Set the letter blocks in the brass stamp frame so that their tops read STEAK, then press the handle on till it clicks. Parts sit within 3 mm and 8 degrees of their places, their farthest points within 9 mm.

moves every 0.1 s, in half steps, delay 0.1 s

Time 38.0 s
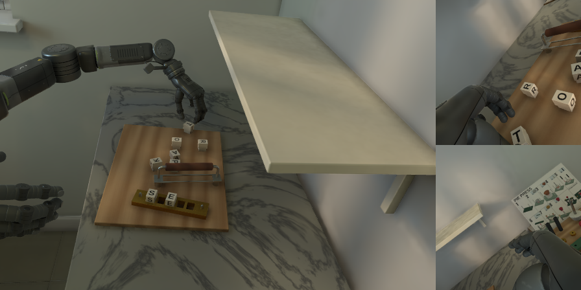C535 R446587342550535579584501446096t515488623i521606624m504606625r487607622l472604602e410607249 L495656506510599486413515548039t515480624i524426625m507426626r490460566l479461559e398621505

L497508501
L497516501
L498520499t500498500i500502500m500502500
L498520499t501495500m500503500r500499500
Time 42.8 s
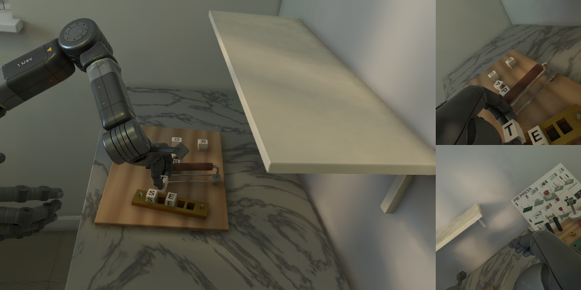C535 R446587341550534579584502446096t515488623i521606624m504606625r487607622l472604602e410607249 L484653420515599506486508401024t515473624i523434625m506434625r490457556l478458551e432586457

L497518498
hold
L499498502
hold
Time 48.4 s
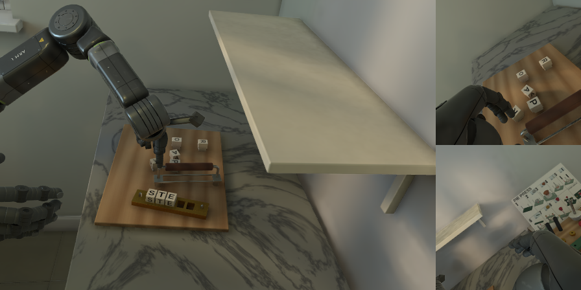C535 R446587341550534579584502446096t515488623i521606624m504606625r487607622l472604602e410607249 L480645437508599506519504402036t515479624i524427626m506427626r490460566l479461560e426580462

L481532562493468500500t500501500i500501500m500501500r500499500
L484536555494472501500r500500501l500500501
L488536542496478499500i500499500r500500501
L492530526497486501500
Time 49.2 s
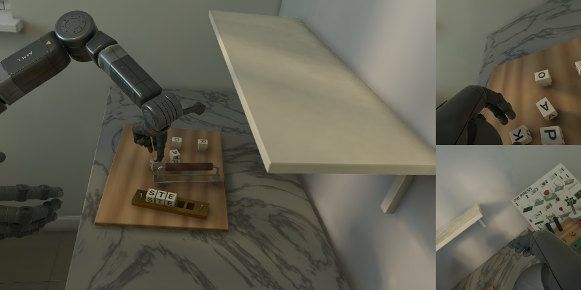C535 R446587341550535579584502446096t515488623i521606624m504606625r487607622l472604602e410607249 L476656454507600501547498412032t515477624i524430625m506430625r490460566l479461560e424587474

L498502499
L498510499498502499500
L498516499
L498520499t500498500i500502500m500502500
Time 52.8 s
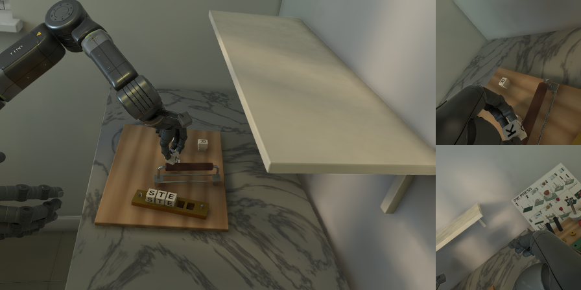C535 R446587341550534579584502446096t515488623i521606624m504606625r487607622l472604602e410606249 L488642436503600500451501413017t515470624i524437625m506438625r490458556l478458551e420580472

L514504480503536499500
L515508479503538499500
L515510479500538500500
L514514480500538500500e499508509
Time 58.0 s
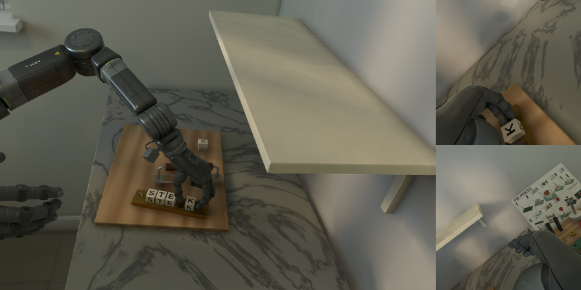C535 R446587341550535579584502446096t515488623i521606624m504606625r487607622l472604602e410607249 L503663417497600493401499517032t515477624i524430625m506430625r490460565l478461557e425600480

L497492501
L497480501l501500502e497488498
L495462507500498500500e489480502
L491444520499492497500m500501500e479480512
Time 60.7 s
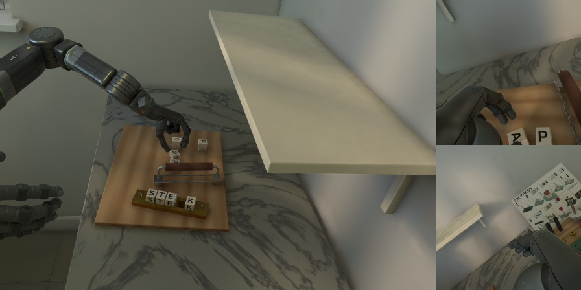C535 R446587342550535579584501446096t515488623i521606624m504606625r487607622l472604602e410607249 L488656465524595482414513450032t515477624i524430625m506429625r490460566l479461560e389611507

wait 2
L498502499
L498508499
L498516499
L497520498t500499500i500501500m500501500
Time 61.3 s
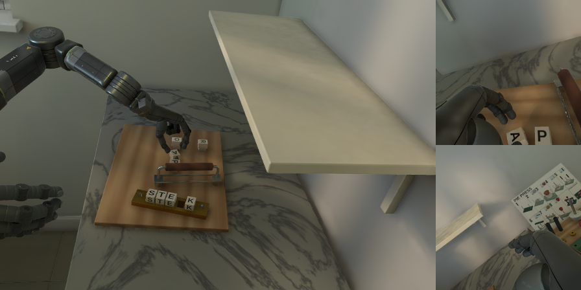C535 R446587342550535579584501446096t515488623i521606624m504606625r487607622l472604602e410607249 L488657465524595482414512450032t515477624i524430625m506429625r490460566l479461560e389611507

L497522498500498500500t500498500
L498518499t501493499i499503500m500503500r500500498l500500499
L498512499t500497500i500503500r500500499l500501500
L498504499t500497500i500504500m500504500r499500500l500500501
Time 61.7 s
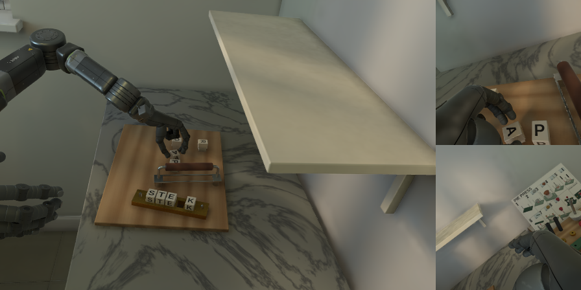C535 R446587342550535579584501446096t515488623i521606624m504606625r487607622l472604602e410607249 L488662465524595482415512450028t515474624i524432625m506430625r490460566l479461559e390612507

L498500499t500498500i500504500m500504500r500500501l500500501
Lt500497500i500504500m500504500
Lt500497500i500504500m500504500
Lt499500500i500501500m501500500
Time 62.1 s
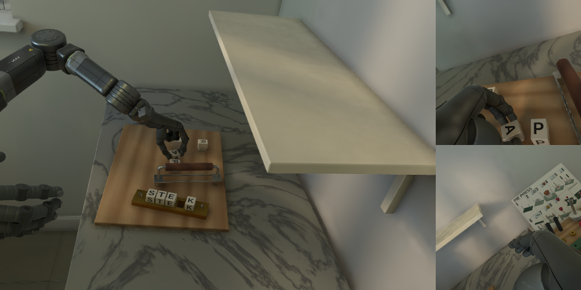C535 R446587342550535579584501446096t515488623i521606624m504606625r487607622l472604602e410607249 L488663465525595482415513450020t515471624i524436625m506435625r490460566l479461560e390613507

Lt501492498i499503499m500503499r500500498l500500498
Lt501484495i499507497m500506497r500500497l501500497
Lt502481494i499509497m499508497r500500497
L498488499r500500497l501499497
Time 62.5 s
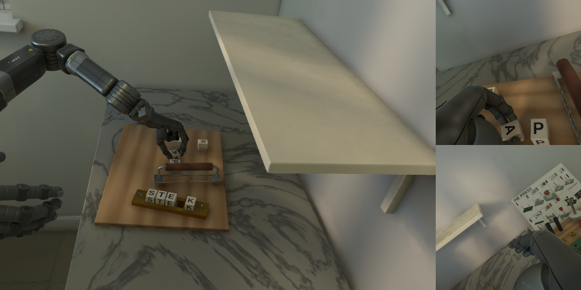C535 R446587342550535579584501446096t515488623i521606624m504606625r487607622l472604602e410607249 L488663465524595482415512450018t515470624i524437625m506436625r490460564l479461558e390613507

L498478499t502482494i498509497m499509497r500500497
L500466500r500500497l500500498
L500462500500496500500r500500497l500500498
L504468498500488500500
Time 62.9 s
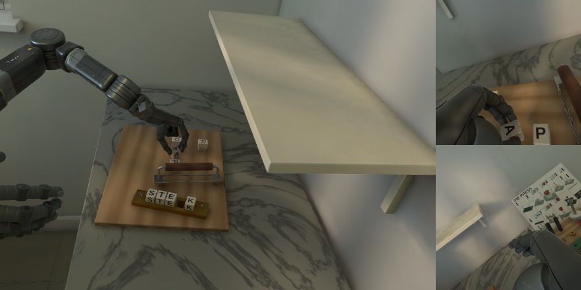C535 R446587342550535579584501446096t515488623i521606624m504606625r487607622l472604602e410607249 L488658465525595482415512449017t515469624i523437625m506437625r490460560l479460555e390612507

L507480493500480500500m500508497r500499497l500499498
L513490492500470500500
L516496491500464500500
L516498491501462498500r499499499l500499498
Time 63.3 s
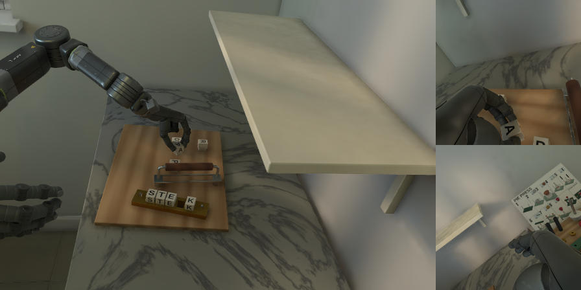C535 R446587342550535579584501446096t515488623i521606624m504606625r487607622l472604602e410607249 L490655464527595487425512435017t515469624i523437625m506437625r491459557l479459553e395609504

L514498490501462498500e553470466
L516496491500462500500
L516496491500462500500r500498499
L514500490502464501500
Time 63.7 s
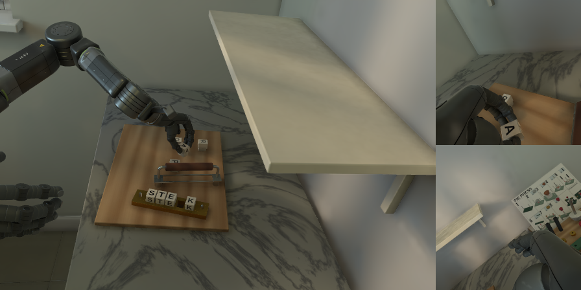C535 R446587342550535579584501446096t515488623i521606624m504606625r487607622l472604602e410606249 L494655463530595495446512417017t515469624i523437625m506437625r490458557l478459551e406603498

L516498491502462501500
L516498491500462500500
L516500491500462500500e546488454
L513510492500466500500
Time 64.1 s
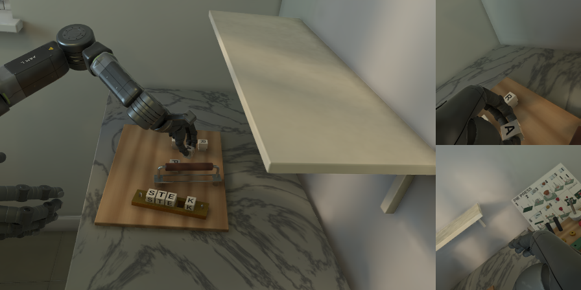C535 R446587342550535579584502446096t515488623i521606624m504606625r487607622l472604602e410606249 L498655461530595503471512405017t515469624i523437625m506437625r490457556l478459551e417601489

L513520492501472498500
L508524496500480500500
L504522498500490500500
L500512500500496500500
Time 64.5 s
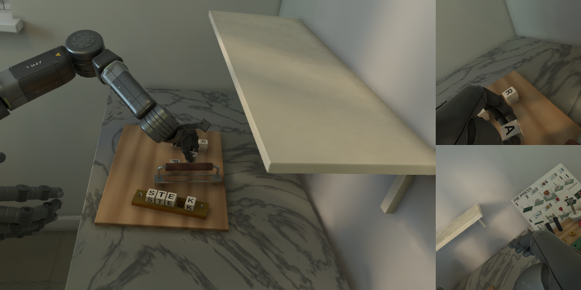C535 R446587341550535579584502446096t515488623i521606624m504606625r487607622l472604602e410607249 L500660460529595509489513401017t515469624i523437625m506437625r490457556l478459551e425601481

hold
L497498501
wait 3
L499498502
hold
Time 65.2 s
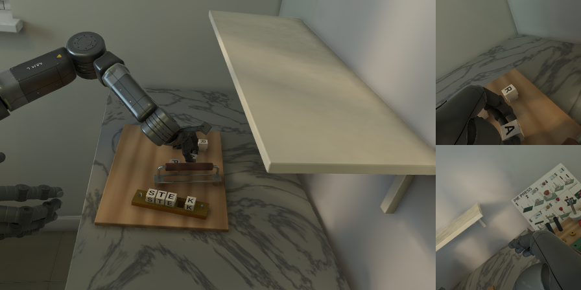C535 R446587342550535579584502446096t515488623i521606624m504606625r487607622l472604602e410607249 L501661460529595509490513401017t515469624i523437625m506437625r490457556l478459551e426602480

hold
L497498501
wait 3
L500502500497500501500
L500506500496502502500
L500506500
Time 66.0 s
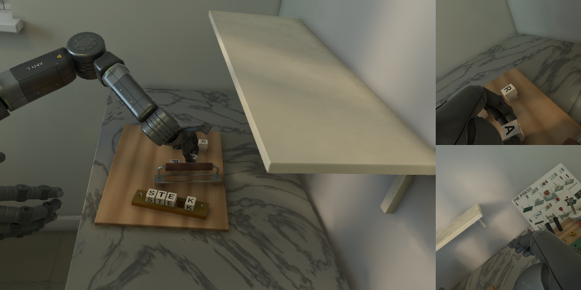C535 R446587341550535579584502446096t515488623i521606624m504606625r487607622l472604602e410607249 L501662460528596508490511401017t515469624i523437625m506437625r490457556l478459551e426602481

L497504501
L497502501
hold
L500500500
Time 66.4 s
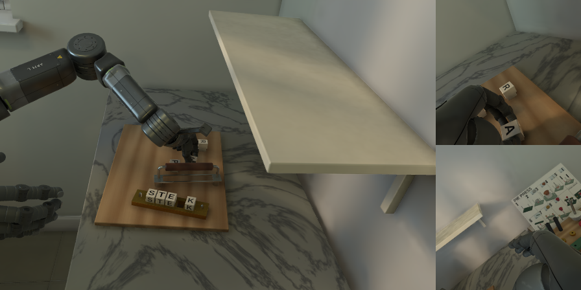C535 R446587341550535579584502446096t515488623i521606624m504606625r487607622l472604602e410607249 L501663460528596507489511401017t515469624i523437625m506437625r490457556l478459551e426603481

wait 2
Lt501482494
hold
Lt500489497i500505499m500505498
L497498501t500498500i500501500m500501500
Lt500501500i500499500m500499500
Lt500501500i500499500m500499500
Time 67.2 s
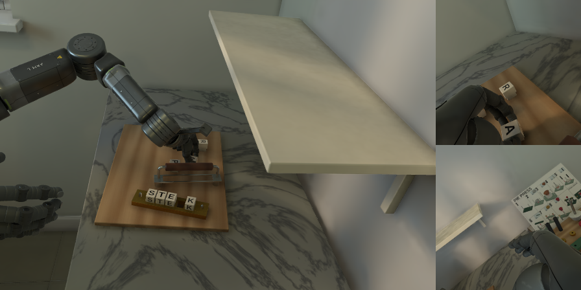C535 R446587341550535579584502446096t515488623i521606624m504606625r487607622l472604602e410607249 L501663460528596508489511401020t515471624i523436625m506436625r490457556l478459551e426603481

Lt500502500i500498500m500498500
Lt500502500i500497500m500498500
Lt500505500i500496500m500496500r500502502l500501502
Li500496500m500496500r500503504l500501503
Lr500502507l501502506
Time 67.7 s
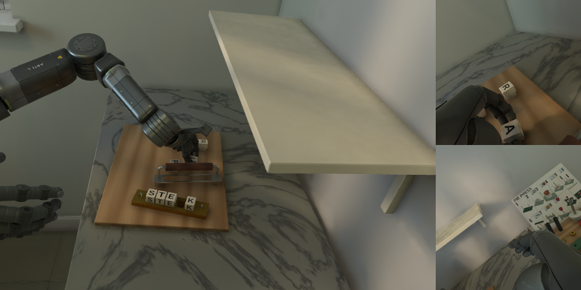C535 R446587341550535579584502446096t515488623i521606624m504606625r487607622l472604602e410607249 L501663460528596507489511401028t515475624i524432625m506432625r490458557l478459552e426603481

Ll500500504
Lr500501503l500500502
Lr500500502l500500502
Lr500500502
Lr500500502
L498492499r500500502l501500501
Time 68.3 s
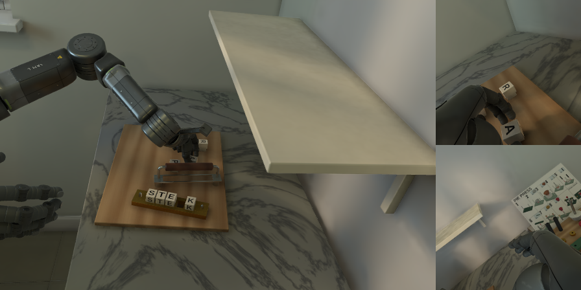C535 R446587342550535579584502446096t515488623i521606624m504606625r487607622l472604602e410607249 L501663460528596507489511401032t515476624i524430625m506430625r490460564l478460558e426603481

L498482499500502500500
L497470501500508500500l500500501
L499462502501518503500e480476511
L499462502502528504500e477480516
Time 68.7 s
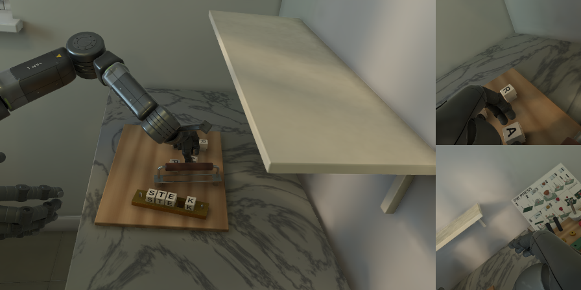C535 R446587341550535579584502446096t515488623i521606624m504606625r487607622l472604602e410607249 L501660460528596507487511402032t515476624i524430625m506430625r490460566l479460559e425602482

L499470502504534505500e476490520
L498486503503536507500e475502526
L499492502503540507500e471502528
L499500502502540504500t500504500i500496500m500496500e471506528
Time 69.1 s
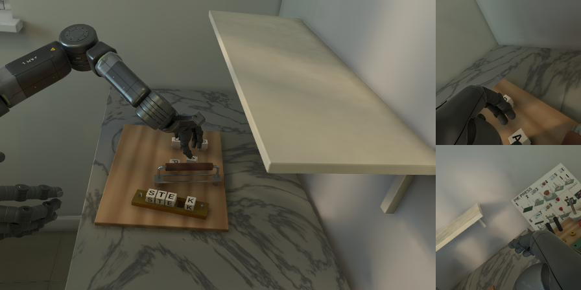C535 R446587341550534579584502446096t515488623i521606624m504606625r487607622l472604602e410606249 L501654460525597503464512408032t515476624i524430625m506430625r490460566l478460559e419599486

L499500502501538503500
L499498502501538503500
L499498502501540503500
L499500502501540503500
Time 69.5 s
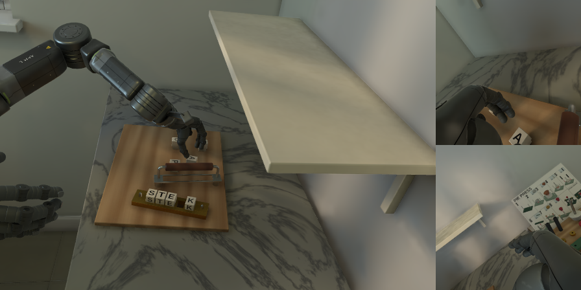C535 R446587342550535579584502446096t515488623i521606624m504606625r487607622l472604602e410607249 L501655460522598497438511422039t515480624i524426625m506426625r490460566l478460559e413601492

L499500502501540503500
L499500502500538500500e470510523
L499500502500538500500
L497500501500540500500
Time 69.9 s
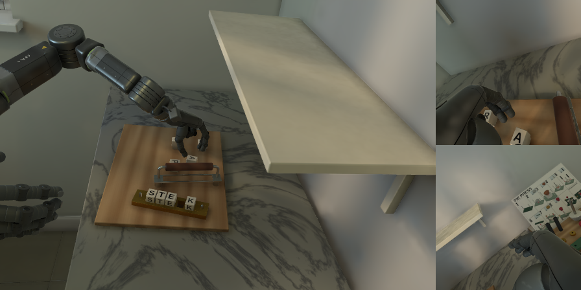C535 R446587342550535579584502446096t515488623i521606624m504606625r487607622l472604602e410607249 L501655461518598491418510444039t515480624i524426625m506426625r490460566l478460559e407604497

L497502501498540499500
L499500502498540499500
L499500502498538499500
L499500502498538499500
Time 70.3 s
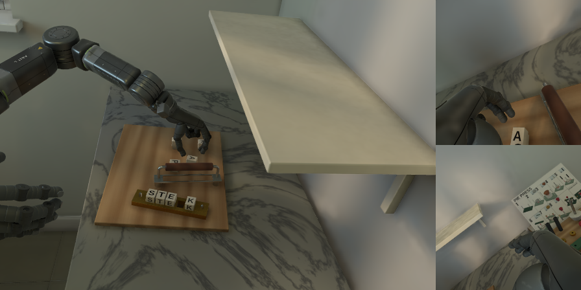C535 R446587342550535579584501446096t515488623i521606624m504606625r487607622l472604602e410607249 L501656461515598486405510470039t515480624i524426625m506426625r490460566l478460559e402607501

L499500502497538498500e487510508
L499498502497538498500
L497500501498534496500
L498500499498528496500
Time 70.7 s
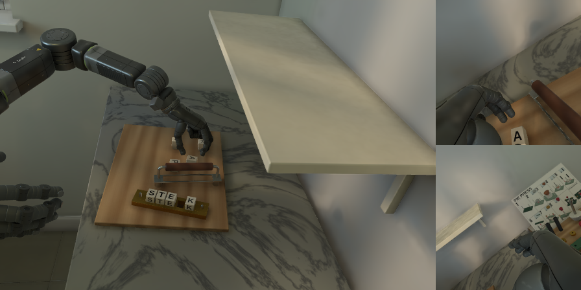C535 R446587342550535579584502446096t515488623i521606624m504606625r487607622l472604602e410607249 L501656461511597480401511497039t515480624i524426625m506426625r490460566l478460559e399610503

L499498502498516499500
L497496501500508500500
hold
hold
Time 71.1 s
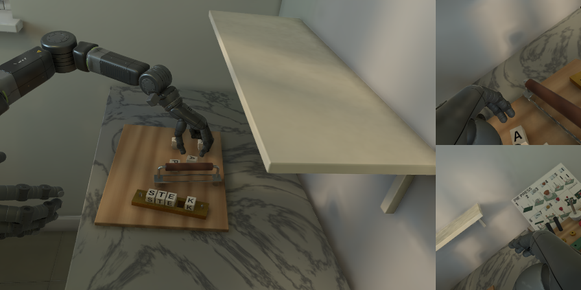C535 R446587342550535579584502446096t515488623i521606624m504606625r487607622l472604602e410607249 L501656461510597478401512511039t515480624i524426625m506426625r490460566l478460559e399612503

L498498499
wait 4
L498496496
hold
hold
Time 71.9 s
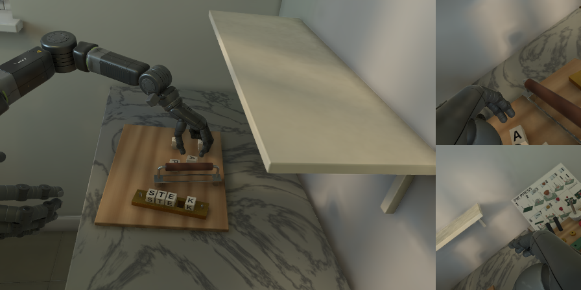C535 R446587342550535579584502446096t515488623i521606624m504606625r487607622l472604602e410607249 L501657461510597478401512511039t515480624i524426625m506426625r490460566l478460559e399612503

hold
L497502501498502499500
L498510499
L498516499
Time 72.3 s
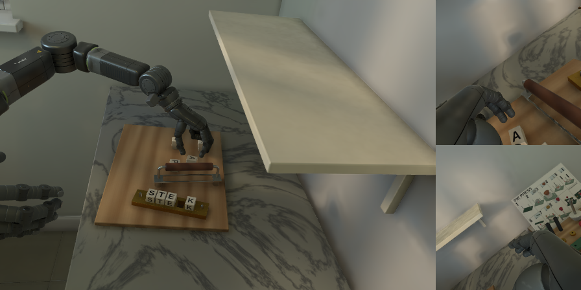C535 R446587342550535579584502446096t515488623i521606624m504606625r487607622l472604602e410607249 L501657461510597477402513512039t515480624i524426625m506426625r490460566l478460559e399612503

L498520499t500498500i500502500m500502500
L498520499t501496500r500500499
L498516499t500498500r500500499
L497510501t500496500i500505500m500505500r499500500
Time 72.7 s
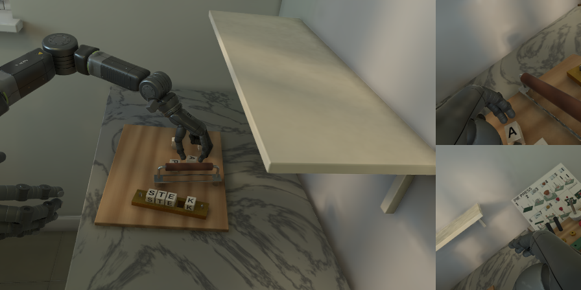C535 R446587342550535579584502446096t515488623i521606624m504606625r487607622l472604602e410607249 L501662460510597477402513512035t515478624i524428625m506428625r490460566l478460559e399613503

L497504501t500496500r500500501
Li500505500m500505500
Lt500497500i500505500m500505500
Lt499500500i500501500m500501500
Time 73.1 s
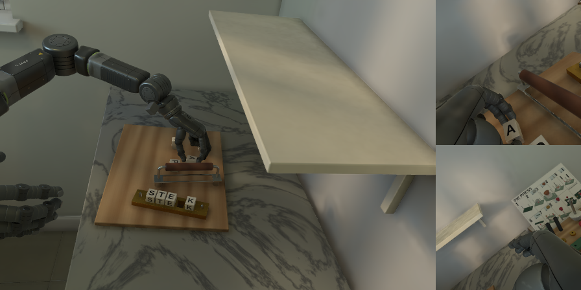C535 R446587342550535579584501446096t515488623i521606624m504606625r487607622l472604602e410607249 L501663461510597477402513512027t515475624i524432625m506432625r490460566l478460559e399614503

Lt500492498i500503499m500503498r500500498l501500499
Lt501484496i499506498m500506497r500500497l501500497
Lt502480495i499508498m500508497r500500497
L498494499i499508498r500500497l500500498
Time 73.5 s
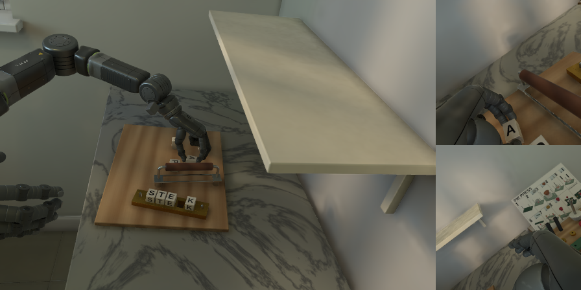C535 R446587342550535579584502446096t515488623i521606624m504606625r487607622l472604602e410607249 L501663461510597477402513512025t515473624i524434625m506433625r490460564l479460557e399614503

L498482499i499510497m500509497r500500497l500500498
L497464498r500500497l501499498e500486500
L498442496501498498500t502481494r500500497l501499498e495476497
L496426492500494500500
